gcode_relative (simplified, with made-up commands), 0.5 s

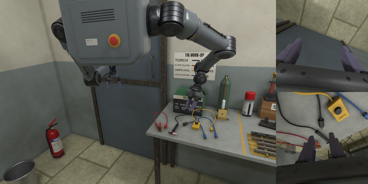R 391 -340 874, -31 27 -91, -67 -74 0, 35. L 568 298 943, 0 0 -100, 0 100 0, 94. Base. Camera -659 -318 1379, 89 29 -34, 29 -96 -6

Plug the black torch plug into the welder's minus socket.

T1 G91 G1 X-12.7 Y9.7 Z-26.7 A0.0 B0.0 C-2.7 S34.6
